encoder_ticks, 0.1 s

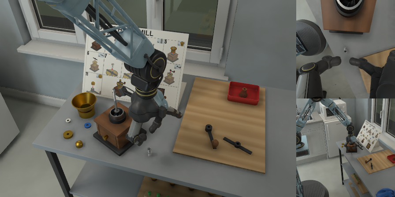R joints 3 32 -11 113 10 37 -1, 649 -127 101, 0 0 -100, 94 -35 0, 21, tips 0 -24 158, 30 125 157, 0 20 160, -30 124 157. Torso joints 520. Base. Camera 107 -351 769, 70 28 -66, 35 -94 -3
2084,2409,1918,3329,2167,2466,2037,21,0,-24,158,30,125,157,0,20,160,-30,124,157,520,0,0,2048

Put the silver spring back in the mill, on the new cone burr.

2092,2431,1925,3336,2173,2433,2029,21,0,-25,157,30,125,157,0,20,160,-30,126,157,520,0,0,2048
